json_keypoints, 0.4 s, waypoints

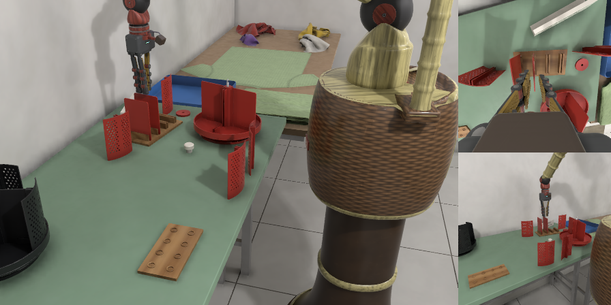R 724 -234 177, -2 -2 -100, -39 -92 3, 20. Base. Camera 376 1228 699, 4 -89 -46, -100 -5 1
{"arm": {"points": [725.5, -231.7, 297.4, 731.5, -216.1, 176.9, 715.8, -252.9, 177.9]}, "base": [0.0, 0.0, 0.000]}

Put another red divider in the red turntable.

{"arm": {"points": [725.5, -231.7, 285.4, 731.6, -216.0, 164.9, 715.9, -252.8, 166.0]}, "base": [0.2, -0.3, 0.000]}
